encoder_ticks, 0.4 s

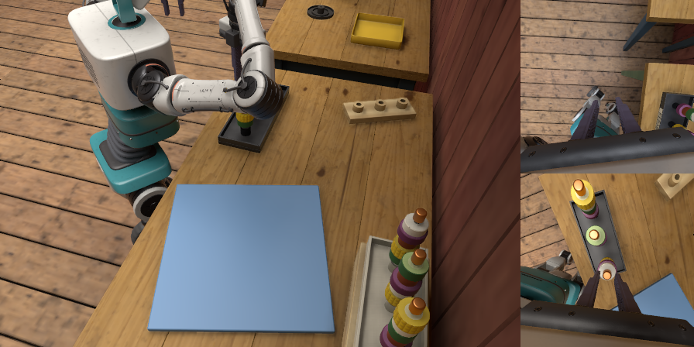R joints 129 62 -87 124 -52 109 -124, 292 -249 212, 0 0 -100, 23 -97 0, 34. L joints 140 50 -94 121 -45 103 -54, 283 193 239, 1 0 -100, 79 -62 1, 40. Torso joints 380. Base. Camera -195 -1095 870, 37 57 -73, 84 -54 0
3512,2748,1063,3455,1453,3292,638,34,3638,2622,981,3420,1533,3216,1434,40,380,0,0,2048

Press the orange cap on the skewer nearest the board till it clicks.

3484,2765,1056,3489,1426,3266,640,34,3637,2622,981,3420,1533,3216,1435,40,380,0,0,2048
